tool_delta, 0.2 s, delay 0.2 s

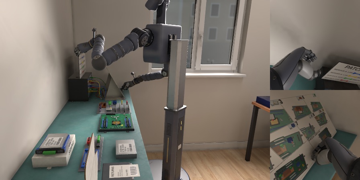R -124 530 2072, -60 67 -44, -59 1 81, 0, tips 15 38 124, 16 56 125, 6 44 74, -10 40 66, -22 39 60. L -422 119 1658, -35 57 74, 91 0 42, 39, tips 15 -20 124, 20 -74 125, 4 -74 125, -12 -75 122, -28 -76 109. Base. Camera 577, 0 25 97, 100 -1 0

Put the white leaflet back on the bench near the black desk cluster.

R509514510t500500500i499501501m500500500r500500500l500500499 L500500501t500500500i500500500m501500500r500500500l500501501 B500500500
